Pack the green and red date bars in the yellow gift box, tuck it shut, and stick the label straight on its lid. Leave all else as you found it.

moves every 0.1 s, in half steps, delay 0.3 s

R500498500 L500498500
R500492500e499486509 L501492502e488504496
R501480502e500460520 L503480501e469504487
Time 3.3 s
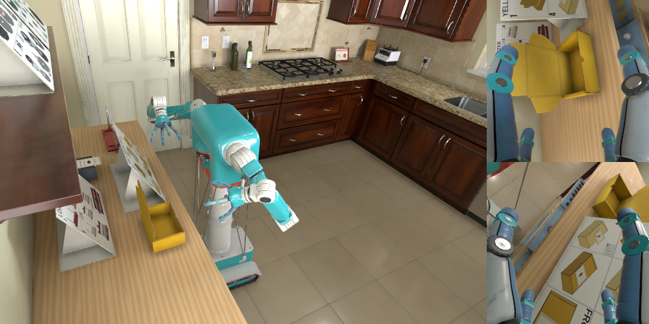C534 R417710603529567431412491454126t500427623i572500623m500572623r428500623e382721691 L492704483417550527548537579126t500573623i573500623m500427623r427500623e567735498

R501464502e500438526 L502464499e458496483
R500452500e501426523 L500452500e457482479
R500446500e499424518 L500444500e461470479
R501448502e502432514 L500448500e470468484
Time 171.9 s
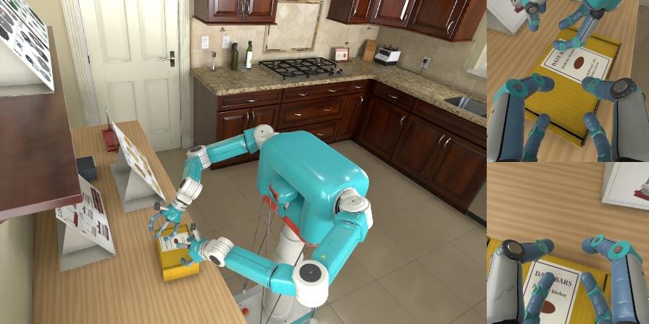C534 R440726461449576459497546589046t500471623i529500623m500530623r469500624e466699556 L471726441438559551513443581055t500529623i529500623m500461625r466500624e567677377

R522482590490484509500e521498623 L537480460501460498500m500502500
R521484592491484508500e529484624 L537480460498460499500
R518484595491484508500 L537480460498462499500
R518484589490484509500 L536480464500464500500
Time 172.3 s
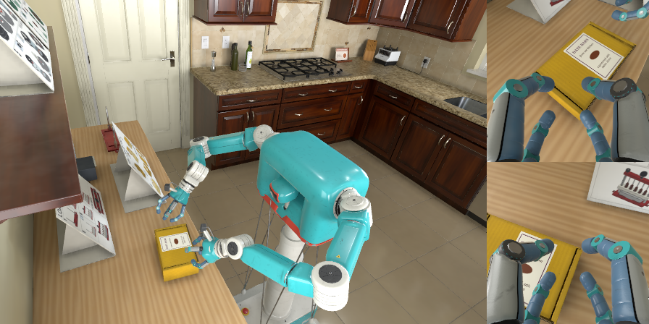C534 R444721480449569449485552584046t500471623i529500623m500530623r470500623e468699581 L480722432428561533490443582046t500529623i529500623m500470623r470500623e577677371

R514490551 L522488480500478500500
R505496516497496501500
L499500497
hold
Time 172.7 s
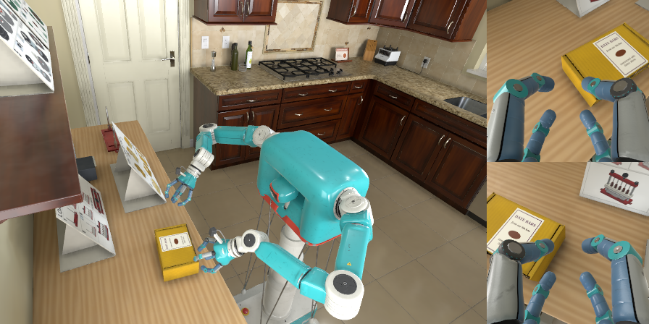C534 R448718499451562439472555578046t500471623i529500623m500530623r470500623e476693604 L487718423422561512468444577045t500529623i529500623m500470623r470500623e583679369

R501498503 L501496503
hold
hold
hold
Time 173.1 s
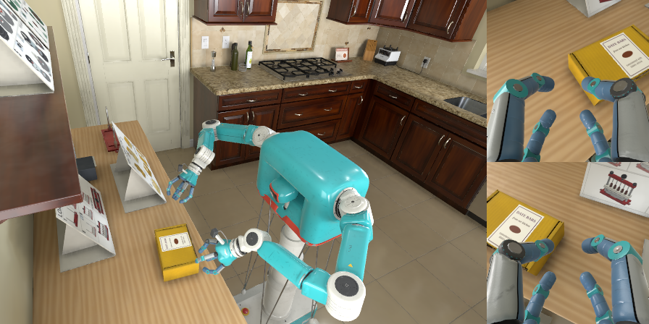C534 R448718500452561438471556578046t500471623i529500623m500530623r470500623e477693605 L487718423422561511467444576045t500529623i529500623m500471623r470500623e583679369

hold
hold
hold
hold
hold
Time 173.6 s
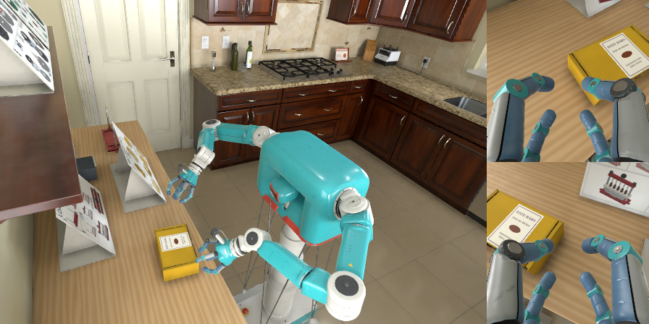C534 R448718500451561438471556578046t500471623i529500623m500530623r470500623e477693605 L487718423422561511467444576045t500529623i529500623m500471623r470500623e583679369

hold
hold
hold
hold
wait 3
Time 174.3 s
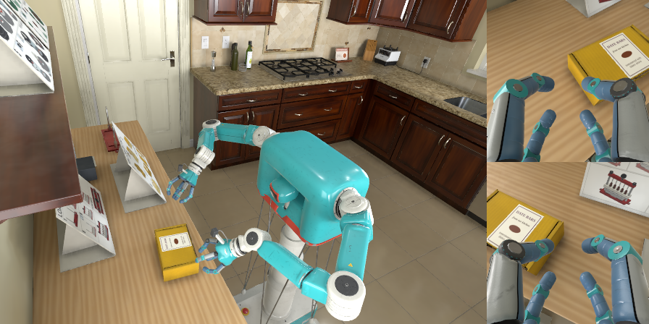C534 R448718500451561438471556578046t500471623i529500623m500530623r470500623e477693605 L487718423422561511467444576045t500529623i529500623m500471623r470500623e583679369

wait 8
R503496499 L502498501
hold
R502498501
done
